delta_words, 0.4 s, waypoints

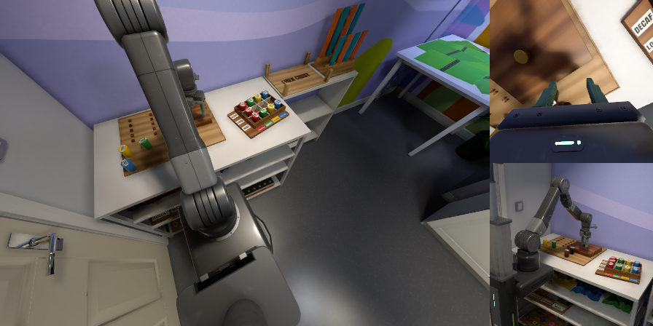R -252 607 672, 1 100 0, 99 -1 -12, 58. Base. Camera 720, 0 86 51, 100 0 0

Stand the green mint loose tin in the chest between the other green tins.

R left 136 near 77 tipaway 0 B500500500
